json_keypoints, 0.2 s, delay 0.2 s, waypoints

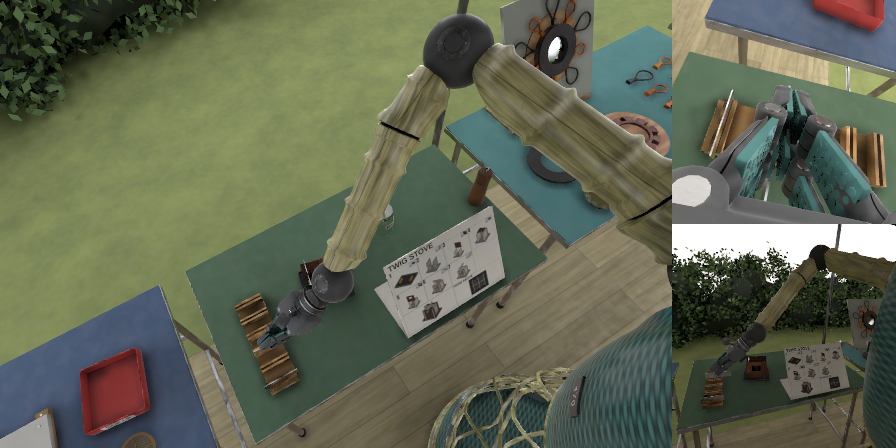R 744 91 130, 45 59 -67, 80 -60 1, 1. Base. Camera 438 225 1042, 29 -44 -85, -89 -44 -7
{"arm": {"points": [690.2, 19.7, 210.2, 736.1, 96.9, 130.0, 752.6, 84.4, 130.1]}, "base": [0.0, 0.0, 0.000]}

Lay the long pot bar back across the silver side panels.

{"arm": {"points": [684.9, -65.2, 240.5, 736.8, 7.9, 160.0, 751.7, -5.4, 160.0]}, "base": [0.0, 0.0, 0.001]}
